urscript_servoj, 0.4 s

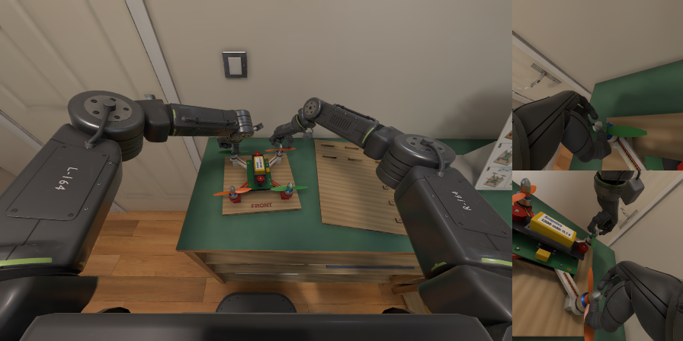R joints 81 24 -90 53 114 -56 -52, 649 -97 93, 0 1 -100, 34 94 0, 12, tips 14 22 90, 14 57 92, 5 36 62, -8 34 55, -18 33 50. L joints 98 12 -120 74 68 -74 111, 634 96 91, 0 -1 -100, -76 -65 1, 12, tips 14 -22 90, 15 -57 92, 5 -36 62, -8 -34 54, -18 -33 48. Torso joints 758. Base. Head 0 50. Camera 133 0 564, 64 0 -77, 0 -100 0
servoj([1.4147, 0.4192, -1.5687, 0.9237, 1.9962, -0.9775, -0.9045]) # right
rq_move(218) # right
set_thumb([0.014, 0.022, 0.090]) # right
set_index([0.014, 0.057, 0.092]) # right
set_middle([0.005, 0.036, 0.062]) # right
set_ring([-0.008, 0.034, 0.055]) # right
set_little([-0.018, 0.033, 0.050]) # right
servoj([1.7079, 0.2158, -2.0992, 1.2939, 1.1870, -1.2832, 1.9299]) # left
rq_move(218) # left
set_thumb([0.014, -0.022, 0.090]) # left
set_index([0.015, -0.057, 0.092]) # left
set_middle([0.005, -0.036, 0.062]) # left
set_ring([-0.008, -0.034, 0.054]) # left
set_little([-0.018, -0.033, 0.048]) # left
set_torso([0.758])
set_base([0.000, 0.000, 0.0000])
set_head([0.0016, 0.8709])

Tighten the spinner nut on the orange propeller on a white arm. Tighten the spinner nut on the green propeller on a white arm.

servoj([1.4150, 0.4202, -1.5692, 0.9256, 1.9953, -0.9764, -0.9032]) # right
set_thumb([0.014, 0.023, 0.090]) # right
set_index([0.015, 0.057, 0.091]) # right
set_little([-0.018, 0.033, 0.049]) # right
servoj([1.7145, 0.1368, -2.1387, 1.1965, 1.2974, -1.3596, 2.0302]) # left
rq_move(217) # left
set_thumb([0.014, -0.022, 0.091]) # left
set_index([0.015, -0.056, 0.091]) # left
set_ring([-0.008, -0.034, 0.055]) # left
set_little([-0.018, -0.033, 0.050]) # left
set_base([0.000, 0.000, -0.0002])
